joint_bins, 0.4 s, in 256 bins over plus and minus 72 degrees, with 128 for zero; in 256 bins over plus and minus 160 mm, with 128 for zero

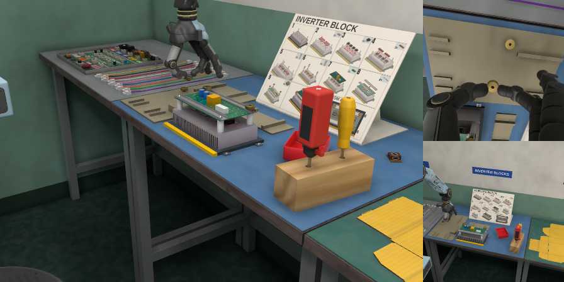R joints -3 37 -6 101 5 41 -4, 739 -12 78, 2 0 -100, 100 -2 2, 16, tips 0 -22 158, 30 98 175, 0 17 160, -30 98 175. Torso joints 460. Base. Camera -87 -1140 457, 58 71 -40, 78 -63 0

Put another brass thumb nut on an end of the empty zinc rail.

147 116 143 137 116 131 69 3 128 129 127 128 126 129 128 128 128 128 126 129 128 128 128 128
